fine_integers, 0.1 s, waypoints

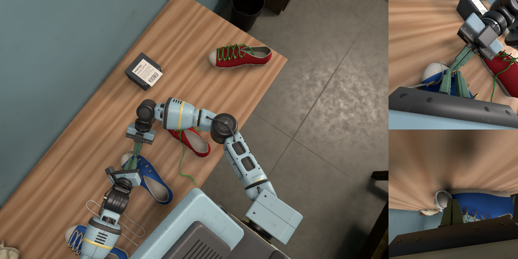R 606 -132 41, -22 77 -60, -94 -34 -10, 1. L 590 -97 70, 36 -65 -67, -73 -64 23, 11. Base. Camera 350 -181 1175, 10 -16 -98, -80 -60 1
60605,-13215,4117,-19802,13194,9093,77,58950,-9724,7031,23051,-9030,8497,1139,0,0,0

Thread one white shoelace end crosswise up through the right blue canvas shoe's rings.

60635,-13243,4152,-19801,13194,9095,0,59045,-9858,6878,23072,-9025,8473,1142,-14,5,-1
